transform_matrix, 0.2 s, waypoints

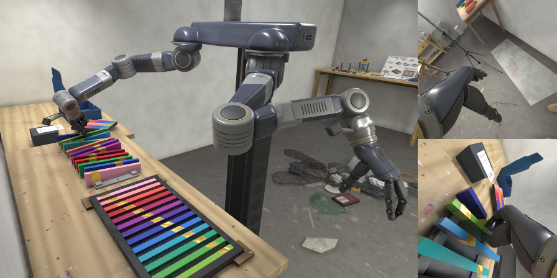R 451 -504 901, -44 0 -90, 0 -100 0, 1, tips 15 36 124, 16 60 125, 6 44 70, -10 40 62, -21 39 56. L 91 570 999, 4 -4 -100, -4 -100 4, 96, tips 15 12 123, 21 -106 124, 4 -106 125, -13 -107 122, -28 -104 102. Base. Camera 730 743 1371, -59 -71 -38, -78 62 3
right matrix: 0.899 0.001 -0.437 0.451 0.000 -1.000 -0.002 -0.504 -0.437 0.002 -0.899 0.901; gripper: 0.001; thumb: 0.015 0.036 0.124; index: 0.016 0.060 0.125; middle: 0.006 0.044 0.070; ring: -0.010 0.040 0.062; little: -0.021 0.039 0.056
left matrix: 0.999 -0.036 0.037 0.091 -0.035 -0.998 -0.043 0.570 0.038 0.042 -0.998 0.999; gripper: 0.096; thumb: 0.015 0.012 0.123; index: 0.021 -0.106 0.124; middle: 0.004 -0.106 0.125; ring: -0.013 -0.107 0.122; little: -0.028 -0.104 0.102
base: 0.000 0.000 0.000

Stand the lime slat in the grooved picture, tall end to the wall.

right matrix: 0.899 0.001 -0.438 0.451 0.001 -1.000 -0.001 -0.504 -0.438 0.001 -0.899 0.927; gripper: 0.000; thumb: 0.016 0.046 0.121; index: 0.018 0.050 0.122; middle: 0.006 0.044 0.067; ring: -0.010 0.040 0.059; little: -0.021 0.039 0.054
left matrix: 0.999 -0.036 0.037 0.091 -0.034 -0.998 -0.043 0.570 0.038 0.042 -0.998 0.999
